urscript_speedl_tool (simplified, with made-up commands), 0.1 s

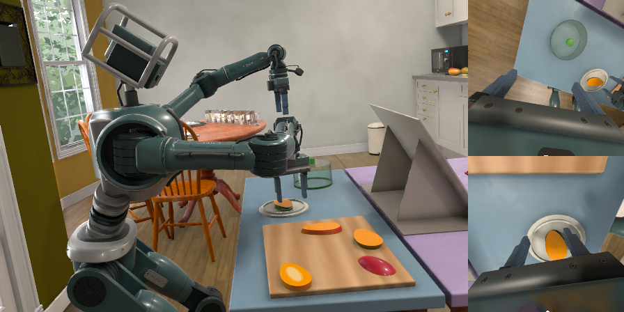R 132 383 1228, 0 100 2, -98 0 -20, 67. L 163 159 1588, 0 100 0, 10 0 -100, 110. Base. Camera 1199, -2 19 98, 99 11 0

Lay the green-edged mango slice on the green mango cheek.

right: speedl(in_tool([0.268, -0.074, -0.020, 0.01, -0.01, 0.11]), a=5)
right: rq_move(99)
left: speedl(in_tool([0.000, 0.000, 0.000, 0.00, 0.00, 0.00]), a=5)
left: rq_move(0)
set_base([0.000, 0.000, 0.00])
